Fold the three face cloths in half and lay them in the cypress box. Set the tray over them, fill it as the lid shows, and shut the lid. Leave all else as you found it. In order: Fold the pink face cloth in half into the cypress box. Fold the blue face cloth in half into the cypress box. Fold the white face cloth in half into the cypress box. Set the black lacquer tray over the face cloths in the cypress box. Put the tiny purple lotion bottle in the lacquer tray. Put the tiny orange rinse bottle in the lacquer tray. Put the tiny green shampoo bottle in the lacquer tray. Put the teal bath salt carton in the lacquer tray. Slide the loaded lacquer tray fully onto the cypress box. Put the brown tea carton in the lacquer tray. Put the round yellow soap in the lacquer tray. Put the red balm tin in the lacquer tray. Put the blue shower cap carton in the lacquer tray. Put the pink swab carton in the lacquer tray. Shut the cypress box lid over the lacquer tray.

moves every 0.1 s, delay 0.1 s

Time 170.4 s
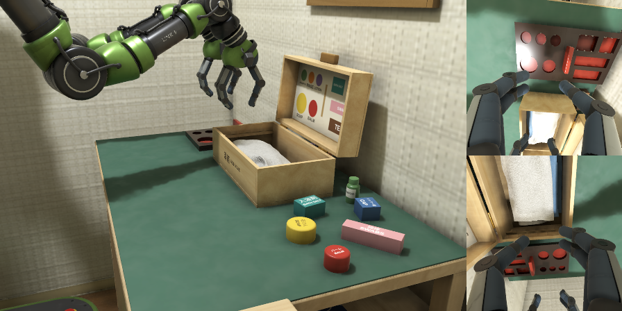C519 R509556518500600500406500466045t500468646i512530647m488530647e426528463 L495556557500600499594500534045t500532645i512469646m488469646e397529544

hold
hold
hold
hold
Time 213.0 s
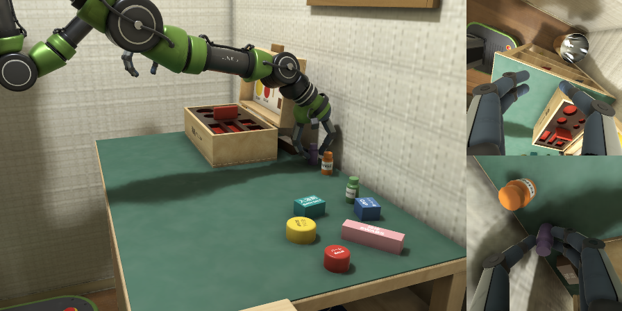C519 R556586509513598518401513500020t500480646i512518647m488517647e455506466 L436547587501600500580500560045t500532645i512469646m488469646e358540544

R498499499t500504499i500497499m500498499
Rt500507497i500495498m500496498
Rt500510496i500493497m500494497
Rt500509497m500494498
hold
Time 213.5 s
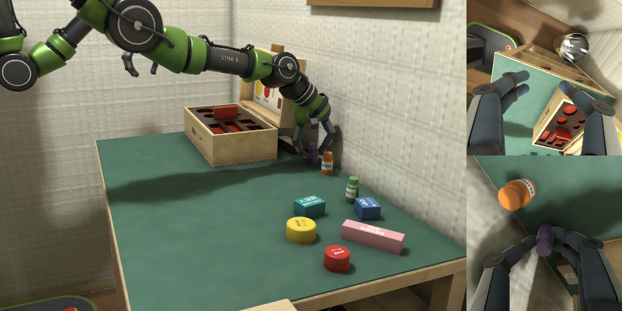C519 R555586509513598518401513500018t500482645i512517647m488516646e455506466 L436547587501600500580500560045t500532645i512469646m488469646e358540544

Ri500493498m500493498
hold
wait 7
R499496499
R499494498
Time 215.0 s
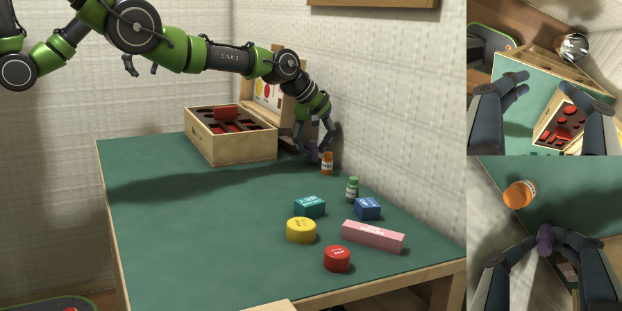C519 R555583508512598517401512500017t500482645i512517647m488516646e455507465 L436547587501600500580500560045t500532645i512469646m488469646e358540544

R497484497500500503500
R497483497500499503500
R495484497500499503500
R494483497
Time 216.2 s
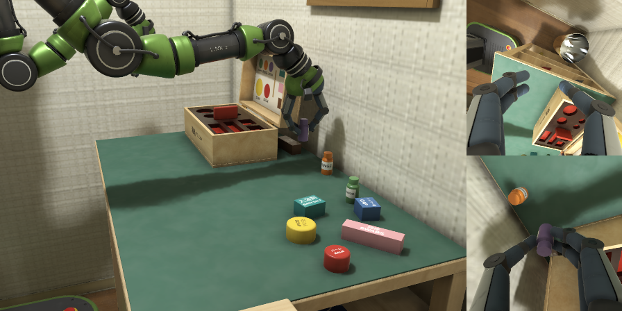C519 R547568505508598517400509496017t500482645i512517647m488516646e446517461 L436547587501600500580500560045t500532645i512469646m488469646e358540544

R476481491500497500500
R476482491
R476483492500497501500
R475484493500497501500
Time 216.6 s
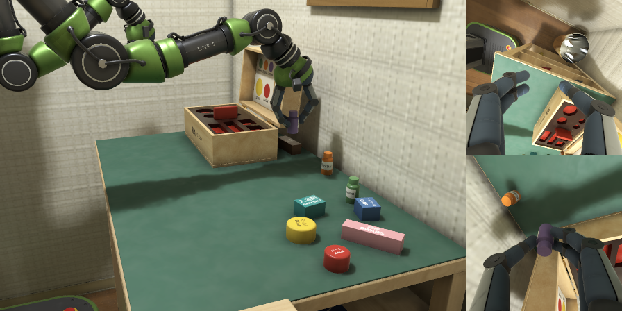C519 R540563502508598517401509494017t500482645i512517647m488516646e440522458 L436547587501600500580500560045t500532645i512469646m488469646e358540544

R474484497500497501500
R471485501500496500500
R469485507500496500500
R467486511500496500500
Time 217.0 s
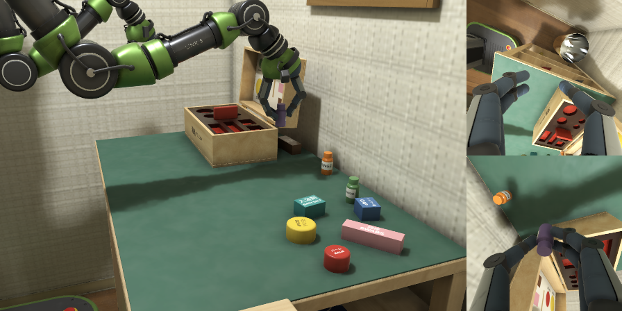C519 R532558501507598518401508490017t500482645i512517647m488516646e435526457 L436547587501600500580500560045t500532645i512469646m488469646e358540544

R466487515500497500500
R467488519500497500500
R468489522500496500500
R471491523500496501500
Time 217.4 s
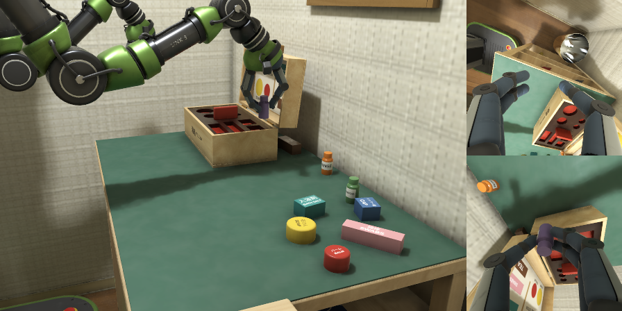C519 R522554506506598518401509487017t500482645i512517647m488516646e429529457 L436547587501600500580500560045t500532645i512469646m488469646e358540544

R475493525500496501500
R479496526500496501500
R483497527500496500500t500507498i500492497
R485498528500496500500
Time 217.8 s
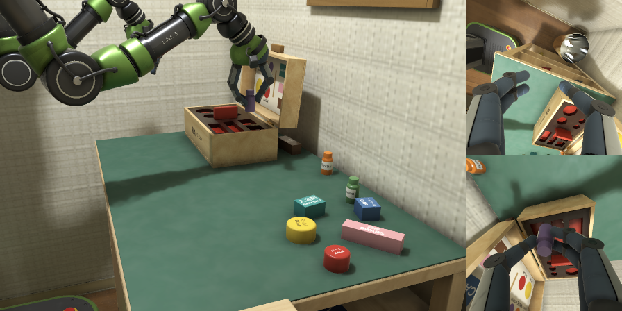C519 R515552514505598518402508482017t500482645i512517647m488516646e426530459 L436547587501600500580500560045t500532645i512469646m488469646e358540544

R485499529500497500500
R485499530500497500500
R485499531500497500500
R486499532501496500500
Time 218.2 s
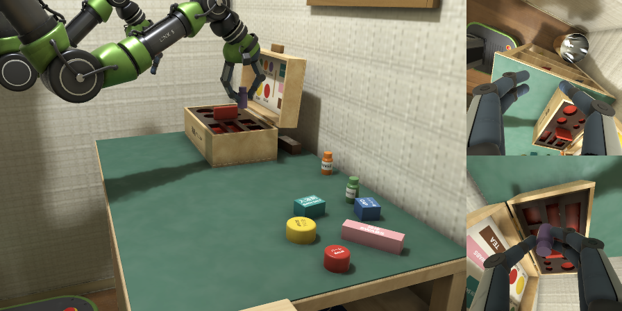C519 R510552523504598518403508479017t500482645i512517646m488516646e425529462 L436547587501600500580500560045t500532645i512469646m488469646e358540544

R486499532
R487499531501497500500
R487499530500497500500
R488499529500497500500
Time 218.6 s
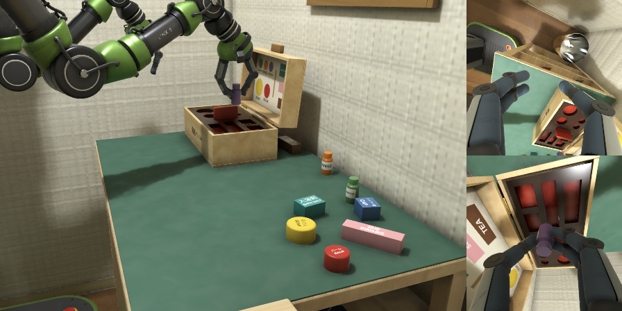C519 R506552533504598518403508475017t500482645i512517646m488516646e425528466 L436547587501600500580500560045t500532645i512469646m488469646e358540544

R489499528500497500500
R490499527500497500500
R493501527500497500500
R495502529500497500500
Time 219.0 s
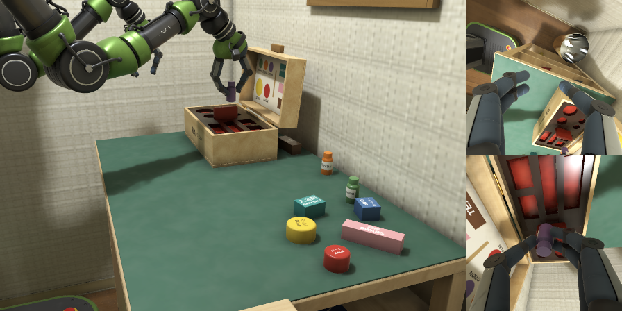C519 R503552542503598518404508472017t500482645i512517646m488516646e425526470 L436547587501600500580500560045t500532645i512469646m488469646e358540544

R499504530501497500500
R501506529
R504507527501498499500
R505508522500498499500
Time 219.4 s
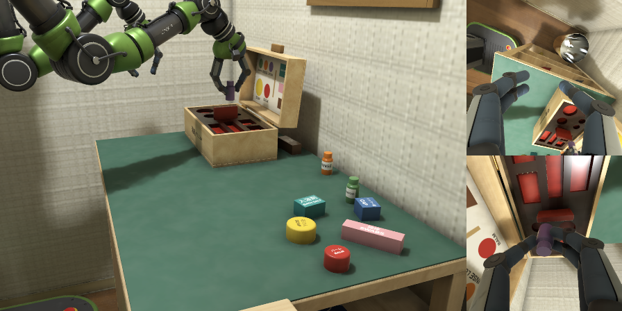C519 R503554551502598518405508470017t500482645i512517646m488516646e427523475 L436547587501600500580500560045t500532645i512469646m488469646e358540544

R505508517500498499500
R505508512500498500500
R504509508
R504510504
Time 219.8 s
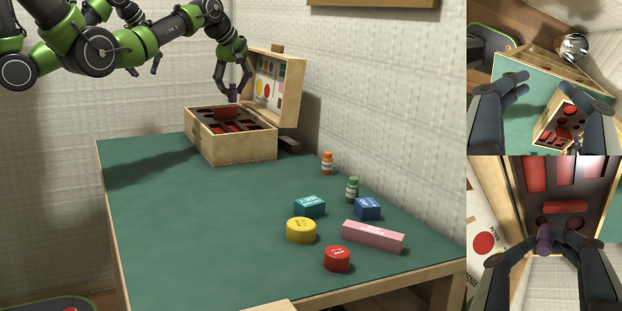C519 R505557557502598518406508467017t500482645i512517646m488516646e429520479 L436547587501600500580500560045t500532645i512469646m488469646e358540544

R503512501
R503512500
R502513500
R502512500
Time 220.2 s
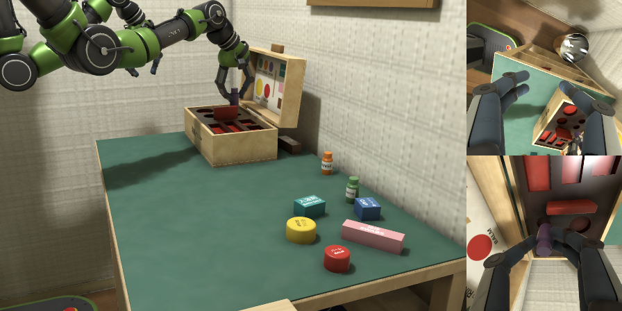C519 R506560558502598518406508467017t500482645i512517646m488516646e429519480 L436547587501600500580500560045t500532645i512469646m488469646e358540544

R501510500
R501508499
R500505499
hold
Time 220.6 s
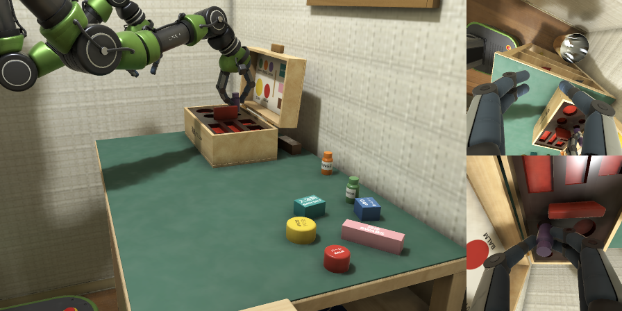C519 R507564558502598518406508467017t500482645i512517646m488516646e430519480 L436547587501600500580500560045t500532645i512469646m488469646e358540544

hold
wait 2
R500500499
R500500500501500499500
R500501500
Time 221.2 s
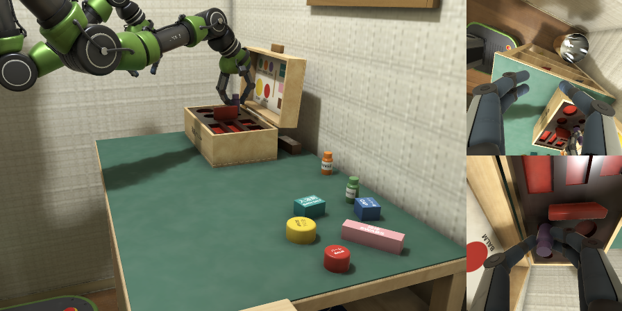C519 R507564558502598518406508467017t500482645i512517646m488516646e430519480 L436547587501600500580500560045t500532645i512469646m488469646e358540544

R500502500
R500502500501500499500
R500502500
hold
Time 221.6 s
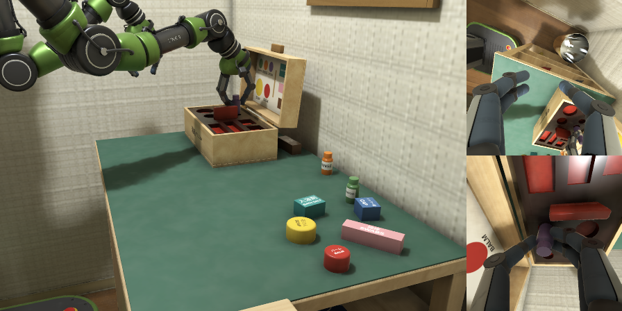C519 R507565559503598519406509467017t500482645i512517646m488516646e429520479 L436547587501600500580500560045t500532645i512469646m488469646e358540544

hold
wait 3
R500500499
R500501499
R500503499
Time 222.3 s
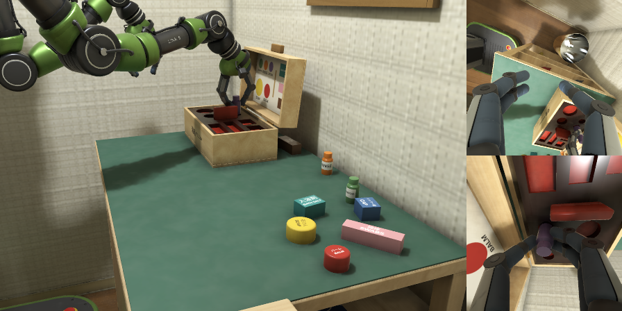C519 R507566559503598520406510467017t500482645i512517646m488516646e429520479 L436547587501600500580500560045t500532645i512469646m488469646e358540544

R499504499
R499505499
R499505499
R499505499
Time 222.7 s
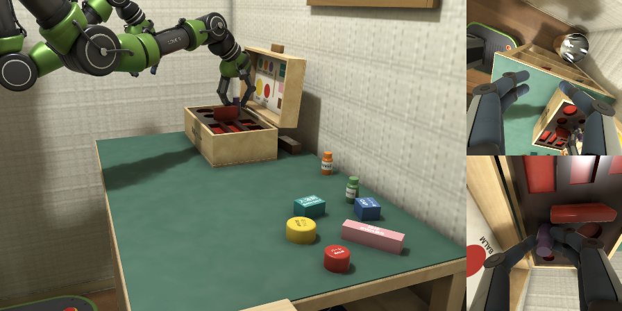C519 R507567559503598520406510467017t500482645i512517646m488516646e429520479 L436547587501600500580500560045t500532645i512469646m488469646e358540544

hold
R500502498
hold
hold
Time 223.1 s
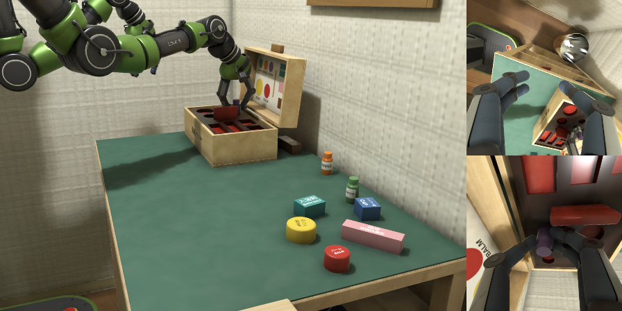C519 R507568559503598520406510467017t500482645i512517646m488516646e429520479 L436547587501600500580500560045t500532645i512469646m488469646e358540544

R499499499
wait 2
Rt500503499i500496499m500497499
Rt500499500i500499500m500499500
Rt500499500i500502500m500502500
